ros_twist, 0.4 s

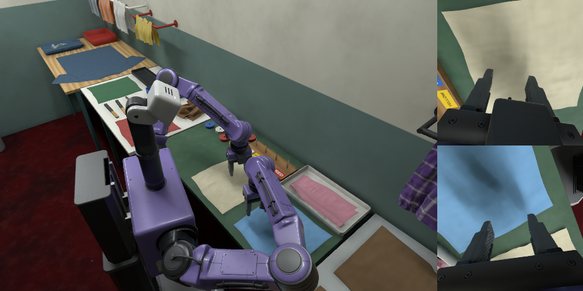R 373 -82 67, 0 0 -100, -100 10 0, 55. L 394 127 66, 0 0 -100, -100 10 0, 55. Base. Camera 45 -634 887, 25 73 -63, 94 -35 -3

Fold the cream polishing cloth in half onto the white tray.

right_twist: {linear: {x: 0.000, y: 0.000, z: 0.000}, angular: {x: 0.00, y: 0.00, z: 0.00}}
right_gripper: {position: 0.055}
left_twist: {linear: {x: 0.000, y: 0.000, z: 0.000}, angular: {x: 0.00, y: 0.00, z: 0.00}}
left_gripper: {position: 0.055}
cmd_vel: {linear: {x: 0.000, y: 0.000}, angular: {z: 0.066}}
